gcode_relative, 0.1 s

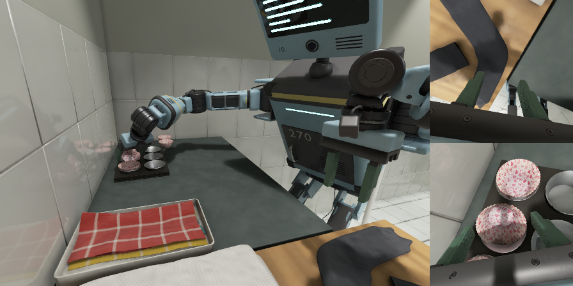R 648 -462 49, 14 -60 -79, -97 -22 -1, 92. L 421 237 163, 0 0 -100, -10 -100 0, 55. Base. Camera 836 367 357, -57 -77 -30, -81 59 3

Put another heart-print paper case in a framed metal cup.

T1 G91 G1 X0.0 Y0.0 Z0.0 A0.0 B0.0 C0.0 S89.0
